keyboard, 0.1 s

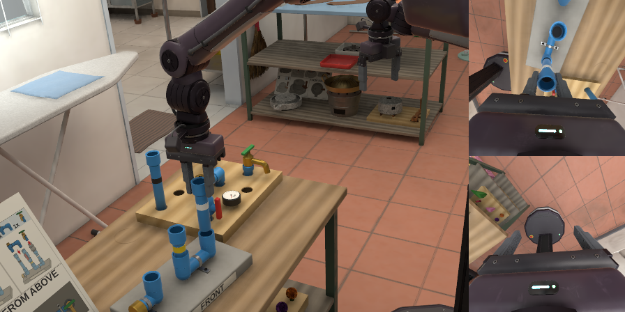R 366 574 1533, 0 100 0, 86 0 51, 110. L -120 582 1009, 0 100 0, -91 0 43, 34. Base. Camera 1588, -4 45 89, 100 8 0

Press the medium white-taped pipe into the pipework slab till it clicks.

L> f5 x33
